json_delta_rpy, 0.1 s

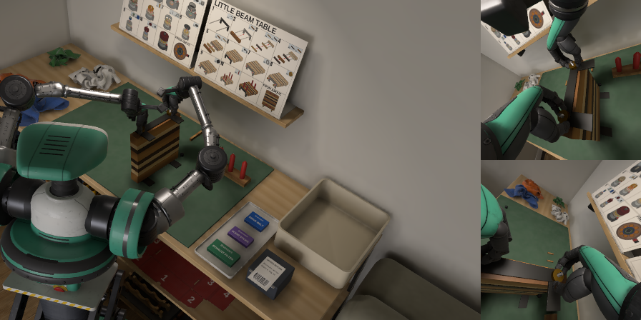R 655 -132 1082, 0 0 -100, 74 67 1, 19, tips 15 31 123, 24 66 125, 6 63 124, -10 41 56, -22 42 51. L 521 -58 1081, 0 0 -100, -99 -14 0, 19, tips 16 -30 124, 23 -64 124, 6 -63 124, -9 -40 61, -21 -40 55. Base. Camera -799 -521 2232, 74 5 -67, 19 -97 14

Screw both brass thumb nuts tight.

{"right": {"position": {"x": 0.4, "y": -0.3, "z": 0.2}, "rotation": {"roll": 0.0, "pitch": 0.0, "yaw": -4.6}, "grip": 0.04, "thumb": {"thumb_x": 0.0, "thumb_y": -0.7, "thumb_z": 1.2}, "middle": {"middle_x": 0.7, "middle_y": 1.0, "middle_z": 1.1}}, "left": {"rotation": {"roll": 0.1, "pitch": 0.0, "yaw": -3.6}, "grip": 0.04}}
